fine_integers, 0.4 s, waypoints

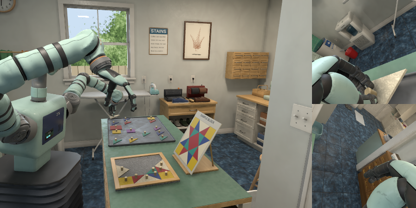R 499 -308 1287, 0 0 -100, 94 -34 0, 81, tips 13 -10 103, 18 89 104, 3 90 105. L 177 751 944, 0 0 -100, 76 -65 0, 6, tips 13 -29 105, 20 -49 105, 5 -47 106. Base. Camera 658 -953 1447, -7 97 -23, 100 8 1
49889,-30756,128681,25749,17996,56,8060,1263,-1036,10329,1782,8899,10428,339,8963,10528,17667,75098,94412,-28479,-13229,-30,625,1293,-2943,10460,1994,-4942,10534,547,-4714,10583,0,0,0

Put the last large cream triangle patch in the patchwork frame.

49849,-30778,128685,25668,18098,59,8060,1258,-1031,10331,1785,8896,10429,337,8961,10529,17667,75098,96212,-28543,-13187,22,378,1288,-3089,10467,2015,-4984,10523,542,-4592,10553,5,2,-1
